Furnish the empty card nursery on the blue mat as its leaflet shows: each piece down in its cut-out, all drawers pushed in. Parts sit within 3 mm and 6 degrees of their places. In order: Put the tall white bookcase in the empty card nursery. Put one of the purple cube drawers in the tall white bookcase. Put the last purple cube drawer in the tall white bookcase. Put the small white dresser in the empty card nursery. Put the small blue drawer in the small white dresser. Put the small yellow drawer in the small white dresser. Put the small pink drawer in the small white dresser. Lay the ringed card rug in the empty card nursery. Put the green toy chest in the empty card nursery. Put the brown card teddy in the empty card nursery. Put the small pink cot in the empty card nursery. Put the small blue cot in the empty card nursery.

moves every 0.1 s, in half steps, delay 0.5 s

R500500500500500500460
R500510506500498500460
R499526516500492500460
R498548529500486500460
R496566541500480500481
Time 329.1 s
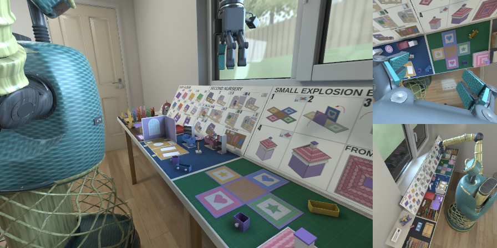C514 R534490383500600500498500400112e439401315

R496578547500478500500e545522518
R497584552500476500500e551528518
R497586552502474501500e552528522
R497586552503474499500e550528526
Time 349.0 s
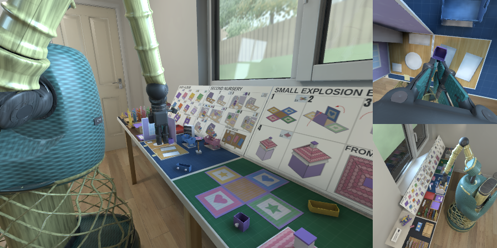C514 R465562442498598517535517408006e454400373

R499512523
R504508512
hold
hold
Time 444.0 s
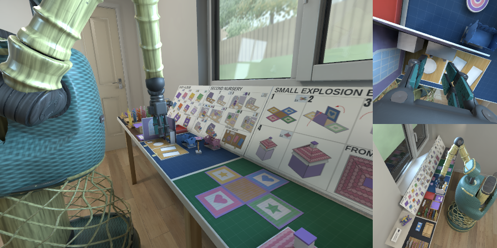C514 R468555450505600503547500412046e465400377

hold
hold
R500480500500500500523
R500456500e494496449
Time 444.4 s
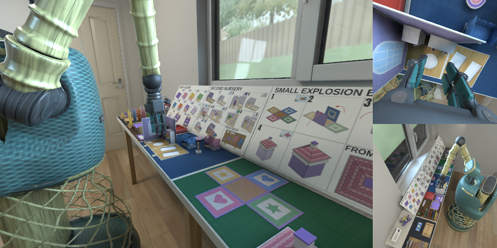C514 R466553448505600503547500412046e463398375

R500430500
R506416500
R529418508499500502500e496502427
R556434515e517516445
R582472520499500504500e537528479
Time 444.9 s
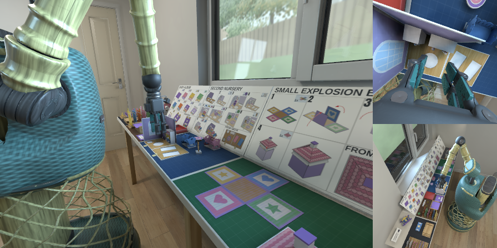C514 R466548449505600503547500412064e462398370

R595504524e552538507
R601520526497500503500e557542520
R603522525e555542523
R602524524497500501500e553544525
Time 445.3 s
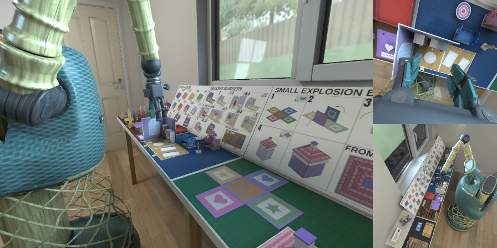C514 R470532449505600503547501412069e461398355

R598530523e552544528
R582552520500502500500e550546534
R562576515500502500500e548548540
R535594510e543546542
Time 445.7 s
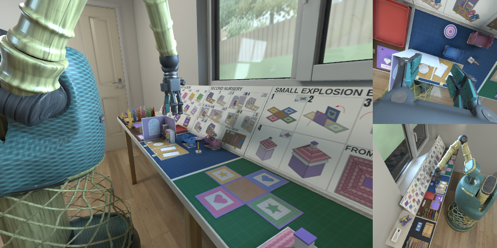C514 R493533455501600502547501412069e473407357

R513596505e534538541
R502574501e522526533
R497548501
R498528499
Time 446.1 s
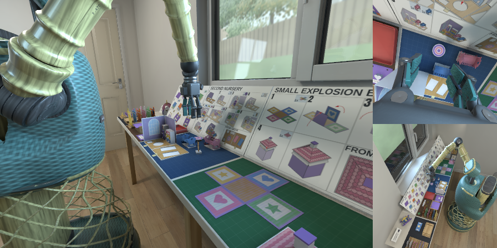C514 R509541459500600501546501411069e484417364

R500518500
hold
hold
hold
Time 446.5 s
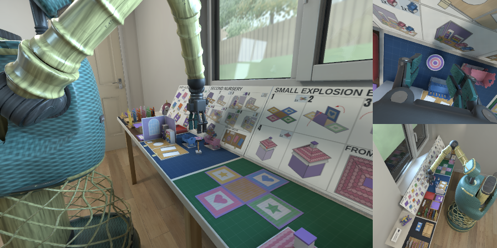C514 R513560460500600501546501411069e490424371

hold
hold
hold
hold
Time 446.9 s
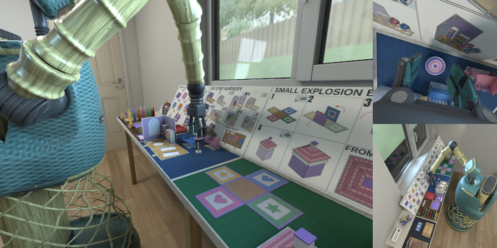C514 R513562460500600501546501411069e491425372

R500510500500498500492
R501518498
R501518498
R501514498
R500510500
R500506500
hold
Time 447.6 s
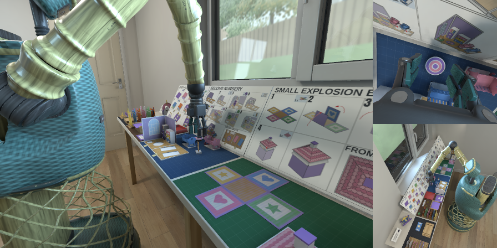C514 R513564460500600501547501412064e491426373

hold
hold
R499500502500500500484
hold
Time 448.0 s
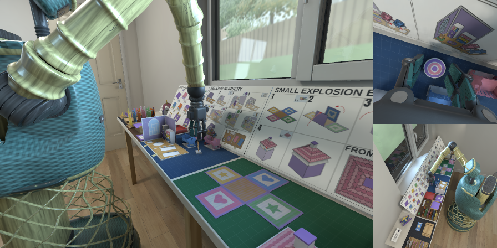C514 R513567459500600501547501412061e492427374

hold
hold
R500494500
R500486500500500500496
R500478500e497494484
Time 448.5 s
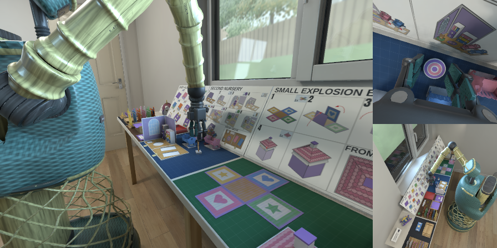C514 R513567459500600501547501412049e492427374

R498474499
R500478500
hold
R500498500
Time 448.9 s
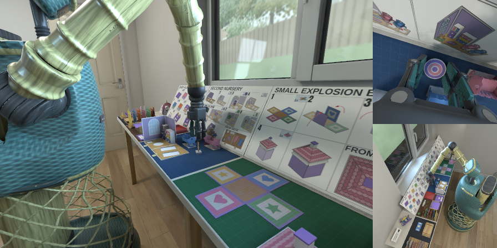C514 R513565459500600501547501412047e491426373

hold
hold
R499478502
R500456500
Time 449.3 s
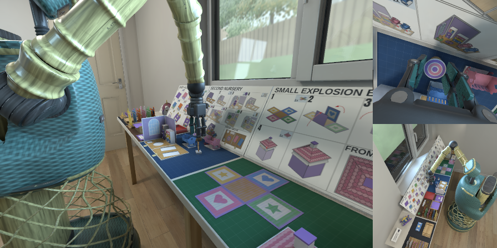C514 R513561459500600501547501412047e490424371

R498430499e479474469
R494412500e473470461
R476410496e462460462
R450418491e455456465
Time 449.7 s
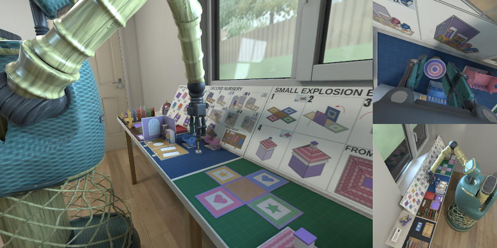C514 R513560459500600501547501412047e490424370

R422444486e454456474
R404470484e455458482
R396484483e456462487
R393486484e457464489
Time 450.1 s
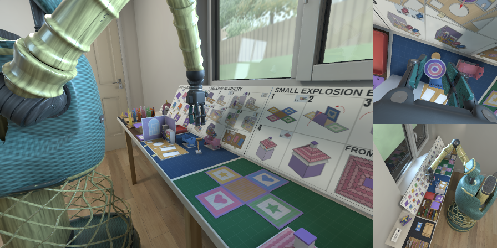C514 R511542459500600501547501412047e483416363

R392488482e457466489
R394496482
R406520485501502503500
R422550488
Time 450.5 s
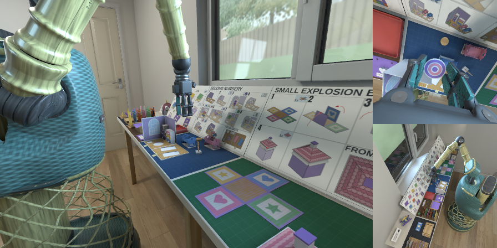C514 R491534456501600501547501412047e473407358

R454580493e513504560
R484598499e532520579
R496606499e532526591
R498600499
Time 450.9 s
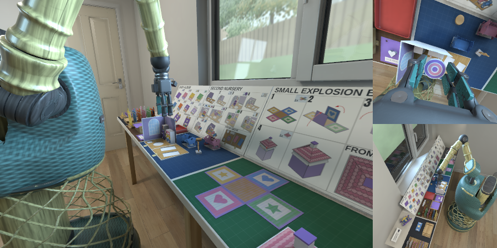C514 R467535452501600502547501411047e463399359

R498572499
R500546500
R501526498
R500516500
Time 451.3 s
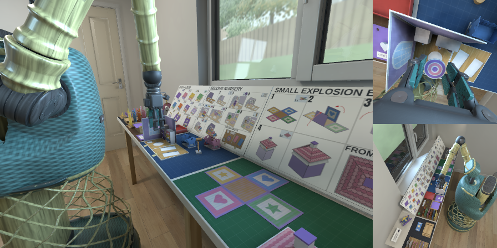C514 R463554451499600501546501411047e467402376

hold
hold
hold
R500500500
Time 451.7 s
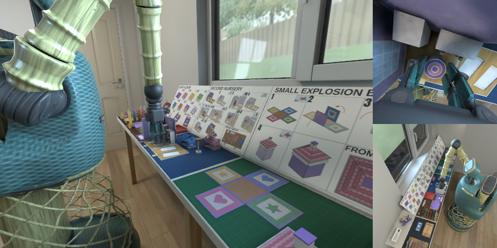C514 R463566451500600502547502412047e468404389

hold
hold
hold
R500502500
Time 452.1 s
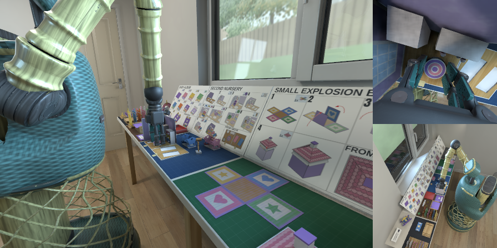C514 R463567451500600502547502411047e468405391

R500504500
R499506502
R499504502
R500504500
R500506500
R500500500
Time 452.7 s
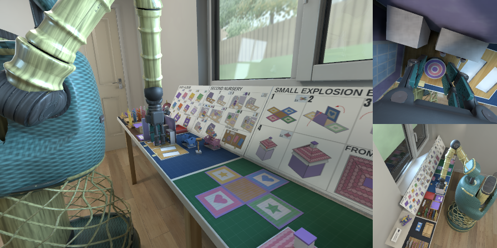C514 R463567451500600502547501412047e468405391

hold
hold
hold
hold
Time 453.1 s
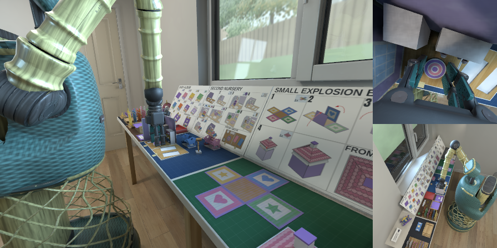C514 R463568451500600501546501411047e468405392

hold
R500500500500500500510
hold
hold
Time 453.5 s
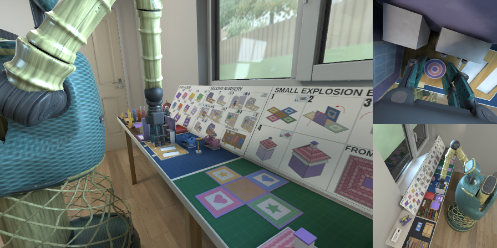C514 R463568451500600502547501412047e468405392

hold
R500498500
R500494500
R500488500
R500482500
